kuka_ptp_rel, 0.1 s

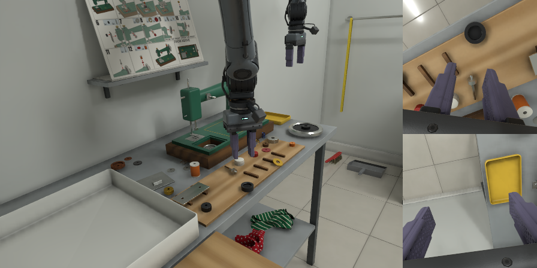R joints 61 84 -123 129 -35 -36 116, 159 -364 254, 0 0 -100, 0 100 0, 94. L joints -47 45 -38 108 6 -46 14, -6 268 104, 0 0 -100, 61 79 0, 35. Torso joints 692. Base. Camera -430 854 449, 66 -66 -36, -73 -68 -7

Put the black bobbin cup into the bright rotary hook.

R: PTP_REL {A1 0.02, A2 0.07, A3 0.01, A4 0.00, A5 -0.03, A6 0.02, A7 -0.04}
L: PTP_REL {A1 0.60, A2 -0.29, A3 -0.87, A4 -2.79, A5 0.23, A6 2.34, A7 -1.60}
